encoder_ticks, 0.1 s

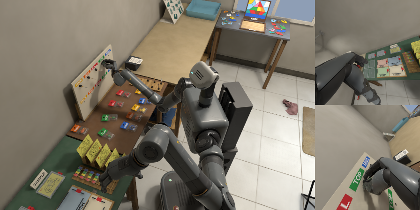R joints 17 19 40 97 133 46 -49, 579 -685 1081, 84 -54 0, -54 -84 0, 10, tips 15 35 123, 25 62 125, 6 61 124, -13 54 121. L joints 57 97 -3 105 98 -103 31, 466 387 1355, 0 0 -100, -100 0 0, 96, tips 17 13 122, 29 -106 123, 6 -107 125, -18 -107 121. Torso joints 652. Base. Camera 415 777 2098, -11 -69 -71, -99 15 1
2244,2268,2499,3151,3567,2566,1494,10,15,35,123,25,62,125,6,61,124,-13,54,121,2692,3155,2013,3247,3165,875,2396,96,17,13,122,29,-106,123,6,-107,125,-18,-107,121,652,0,0,2048

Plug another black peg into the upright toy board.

2240,2269,2501,3153,3573,2563,1492,22,15,25,123,26,70,124,6,70,124,-14,67,121,2695,3153,2011,3248,3164,875,2397,96,17,13,122,29,-106,123,6,-107,125,-18,-107,121,652,0,0,2048
